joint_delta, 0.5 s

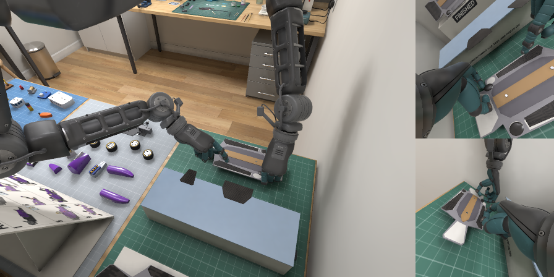R joints -17 25 -55 112 -49 -65 79, 290 -66 898, 20 -2 -98, 97 -9 21, 0, tips 33 78 95, 29 110 121, 6 40 64, -10 38 58. L joints 75 2 -133 60 -50 24 124, 480 -39 880, 1 17 -99, 1 99 17, 10, tips 18 -29 107, 18 -64 108, 7 -43 74, -10 -40 66. Torso joints 731. Base. Camera 468 -461 1470, -27 62 -74, 92 38 -2

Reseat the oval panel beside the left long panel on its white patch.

R500500500501500499499500t500500500i500500500m500500500r500500500 L502505505508486501510501t500500500i500499500m500500500r500500500 B500500500
